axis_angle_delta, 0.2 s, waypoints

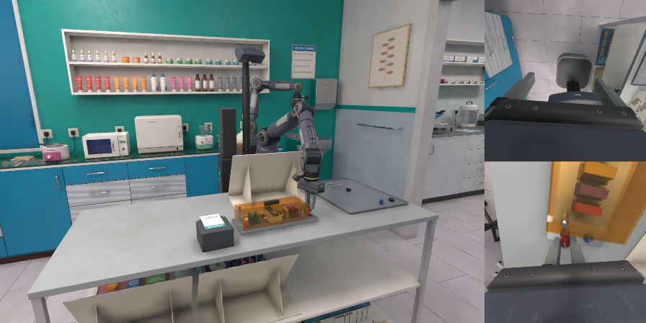R 49 -748 64, 0 -1 -100, -34 94 -1, 16. L 419 151 385, 0 0 -100, 0 -100 0, 110. Base. Camera -527 -1747 537, 25 94 -23, 97 -26 -1

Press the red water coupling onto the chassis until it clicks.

right position: -0.1 0.0 -0.4; gripper: 0.9
left position: 0.0 0.0 0.0; rotation: -0.68 -0.73 -0.04 0.1
base: 0.0 0.0 0.0
